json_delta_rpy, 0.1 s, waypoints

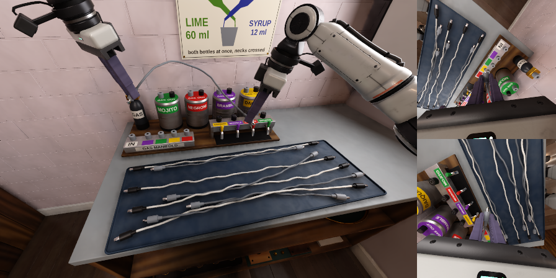R 571 -190 200, 15 24 -96, -90 44 -3, 16. L 601 168 288, 22 -18 -96, 71 70 4, 16. Base. Camera 154 -9 471, 76 -8 -65, -11 -99 0

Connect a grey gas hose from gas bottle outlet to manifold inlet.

{"right": {"position": {"x": -2.4, "y": 31.7, "z": -0.5}, "rotation": {"roll": 3.5, "pitch": -1.7, "yaw": -2.0}, "grip": 0.00}, "left": {"position": {"x": 8.2, "y": 17.1, "z": 6.6}, "rotation": {"roll": -2.5, "pitch": -2.8, "yaw": 2.1}, "grip": 0.00}, "base": {"forward": 0.2, "left": 0.0, "turn_left": 0.0}}
